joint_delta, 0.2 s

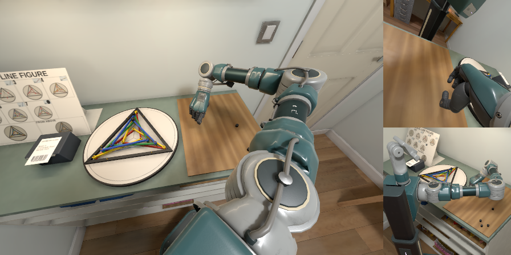R joints 90 84 -100 91 129 -94 -110, 368 -385 56, -3 7 -100, -42 91 8, 13, tips 17 27 107, 17 66 108, 7 44 74, -10 41 66, -21 39 60. Torso joints 624. Base. Head -45 51. Camera 106 -59 519, 44 -44 -78, -71 -71 0

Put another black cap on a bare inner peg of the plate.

R486564505497477467443501t500500500i500500500m500500500r500500499l500500500 B500500500 E501500
